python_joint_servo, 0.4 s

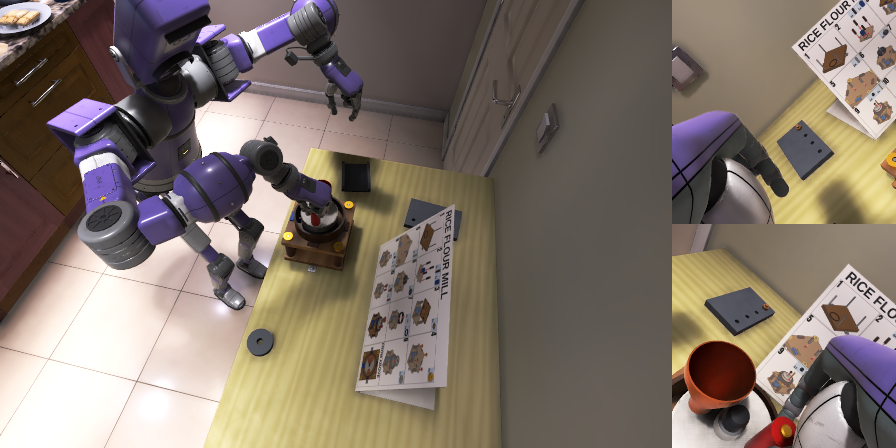R joints 130 36 -93 111 73 -67 53, 519 -24 1057, -1 -2 -100, 89 46 -1, 9, tips 15 30 124, 15 63 125, 6 45 63, -10 43 55. L joints 136 62 -76 123 82 -95 61, 459 215 1164, -2 1 -100, -100 -5 2, 21, tips 15 -22 124, 15 -71 125, 6 -44 74, -10 -40 66. Torso joints 423. Base. Camera 816 -452 1786, -27 48 -83, 86 50 1
right.servo_j([2.268, 0.626, -1.631, 1.929, 1.275, -1.169, 0.923])
right.gripper.move(0.009)
right.move_thumb(0.015, 0.030, 0.124)
right.move_index(0.015, 0.063, 0.125)
right.move_middle(0.006, 0.045, 0.063)
right.move_ring(-0.010, 0.043, 0.055)
left.servo_j([2.370, 1.088, -1.325, 2.142, 1.427, -1.660, 1.071])
left.gripper.move(0.021)
left.move_thumb(0.015, -0.022, 0.124)
left.move_index(0.015, -0.071, 0.125)
left.move_middle(0.006, -0.044, 0.074)
left.move_ring(-0.010, -0.040, 0.066)
torso.move(0.423)
base.move(0.000, 0.000, 0.000)

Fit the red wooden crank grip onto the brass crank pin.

right.servo_j([2.268, 0.626, -1.631, 1.930, 1.276, -1.170, 0.923])
right.gripper.move(0.010)
right.move_thumb(0.015, 0.029, 0.124)
right.move_index(0.015, 0.064, 0.126)
left.move_middle(0.006, -0.044, 0.073)
